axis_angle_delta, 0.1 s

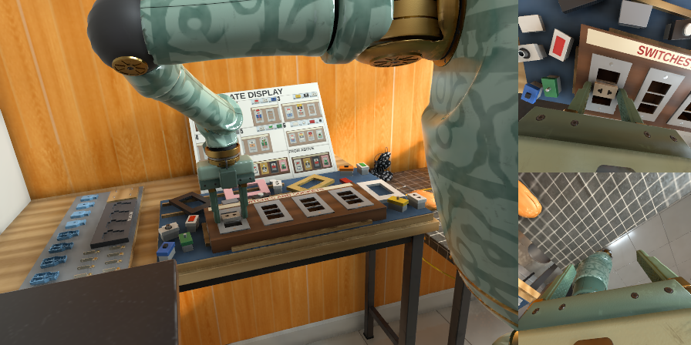R 465 -242 113, 0 0 -100, 0 -100 0, 110. L 236 520 65, 0 0 -100, 35 -94 0, 48. Base. Camera -437 348 408, 93 14 -34, 12 -99 -8

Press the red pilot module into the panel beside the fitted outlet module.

right position: 0.0 0.0 0.0
left position: 0.0 0.0 1.2; rotation: -0.01 0.04 1.00 0.5
base: 0.0 0.0 0.0
